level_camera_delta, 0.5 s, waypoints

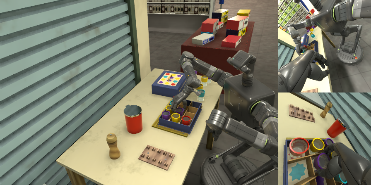R 212 885 1167, 0 100 0, -96 0 -28, 50, tips 15 12 124, 24 77 125, 6 77 125, -11 42 56, -22 42 51. L 331 779 783, 0 100 0, -30 0 -95, 10, tips 14 -35 124, 24 -60 125, 6 -59 125, -10 -40 66, -22 -39 60. Base. Camera 970, -4 52 85, 100 8 0

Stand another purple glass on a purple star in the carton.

R500500500500501500514t500495500i500508500m500508500r501497503l500500503 L500500500500500499501t500500500i500500500m501500500r500500500l500500500 B500500500
